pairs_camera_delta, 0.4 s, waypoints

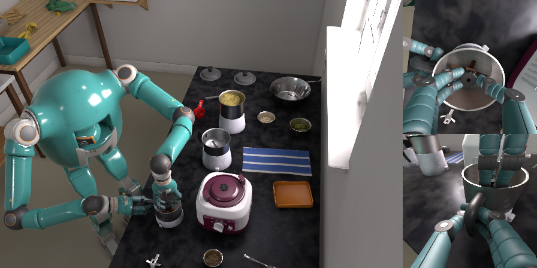R -196 283 1461, 89 7 45, 30 65 -70, 0, tips 0 9 140, 12 -7 143, -12 -6 144. L -130 273 1417, 5 72 69, 99 -10 3, 18, tips 0 18 145, 12 -17 146, -12 -17 146. Base. Camera 1244, -6 -73 -69

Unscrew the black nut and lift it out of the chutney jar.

R: position x=+0 y=+0 z=+0 thumb thumb_x=+0 thumb_y=+4 thumb_z=-3 index index_x=+0 index_y=-5 index_z=-3 middle middle_x=+0 middle_y=-7 middle_z=-4 | L: position x=-1 y=+0 z=+2 rotation rx=-2.4 ry=-32.1 rz=-31.0 grip=-15 thumb thumb_x=+0 thumb_y=-18 thumb_z=-7 index index_x=+0 index_y=+15 index_z=-6 middle middle_x=+0 middle_y=+14 middle_z=-5 | base forward=+0 left=+0 turn_left=+0.0
